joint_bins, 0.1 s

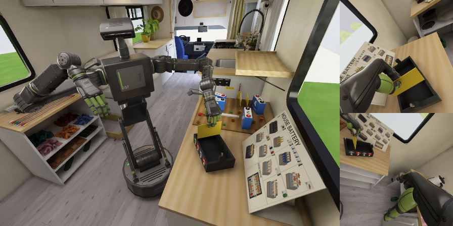R joints 87 63 -47 129 -91 95 -139, 381 -212 382, 0 -1 -100, 92 39 0, 96, tips 15 -12 123, 21 106 124, 4 106 125, -13 107 122, -28 104 102. L joints 74 70 -80 109 63 -48 31, 521 293 180, 10 -3 -99, -95 28 -10, 0, tips 14 -39 124, 23 -50 126, 4 -51 125, -11 -43 56, -22 -42 51. Torso joints 455. Base. Camera 1041 -168 726, -76 33 -56, 44 90 -7

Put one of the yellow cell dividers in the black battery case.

128 128 128 128 128 128 128 255 128 128 128 128 128 128 128 128 128 128 128 128 128 128 128 127 128 127 126 127 130 128 0 128 128 128 128 128 128 128 128 128 128 128 128 128 128 128 128 128 128 128
